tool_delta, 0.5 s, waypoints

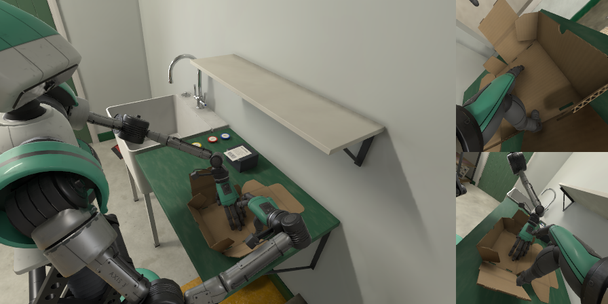R 96 631 513, -15 93 33, -40 -36 85, 96, tips 16 -12 123, 24 106 124, 6 107 125, -10 40 67, -22 39 61. L 17 811 696, -4 99 10, -49 -11 87, 96, tips 16 -15 107, 27 -144 96, 5 -159 95, -17 -145 97, -38 -123 85. Base. Camera 807, 3 59 81, 100 -5 0

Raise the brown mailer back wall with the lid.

R473509518517495498477t499519501i500487501m500482500r500500500l500500498 L503505490496502501500t499499500i499501501m499510512r500499499l500500500 B500500500
